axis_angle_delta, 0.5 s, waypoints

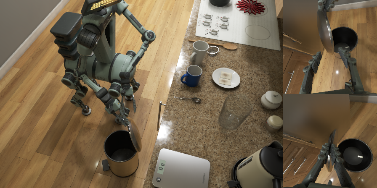R 379 -475 617, 66 -25 -71, -73 -43 -53, 8. L 354 -341 552, 29 -59 -75, -93 -35 -9, 60. Camera 680 -1147 1881, -17 58 -80, 96 28 0

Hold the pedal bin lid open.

right position: 0.1 0.1 0.0; rotation: 0.57 -0.63 -0.53 1.2; gripper: 0.0
left position: 1.5 -3.6 -4.3; rotation: 0.94 -0.05 -0.35 0.3; gripper: 5.0
